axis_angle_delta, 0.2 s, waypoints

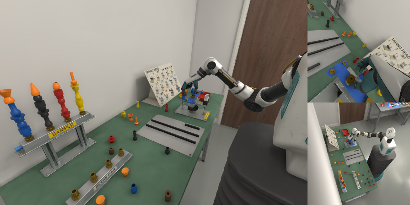R 494 -338 151, 0 0 -100, 89 46 0, 33, tips 12 24 124, 24 72 125, 6 72 125, -10 40 66, -21 39 59. Base. Camera 132 457 510, 58 -68 -44, -77 -64 -1

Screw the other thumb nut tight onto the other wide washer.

position: -2.0 1.6 0.0; rotation: 0.53 0.73 -0.43 0.9; gripper: 3.7; thumb: 0.3 -0.5 0.1; index: 0.0 0.0 0.0; middle: 0.0 0.0 0.0; ring: 0.0 0.0 -0.1; little: 0.0 0.0 0.0
base: 0.0 0.0 0.0
